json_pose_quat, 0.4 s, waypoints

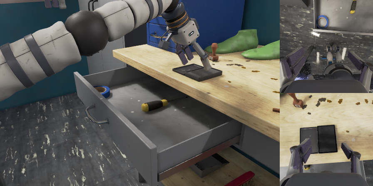R 695 -229 932, 49 -7 -87, -15 -99 -1, 90. L 383 135 1110, 0 0 -100, 0 -100 0, 120. Camera 154 -715 1152, 50 76 -41, 83 -56 -5
{"right": {"position": [0.695, -0.229, 0.932], "rotation": [0.016, 0.964, -0.074, 0.257], "gripper": 0.090}, "left": {"position": [0.383, 0.135, 1.110], "rotation": [0.001, 1.000, 0.000, 0.001], "gripper": 0.120}}

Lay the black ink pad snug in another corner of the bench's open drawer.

{"right": {"position": [0.699, -0.231, 0.908], "rotation": [0.017, 0.963, -0.073, 0.258]}}
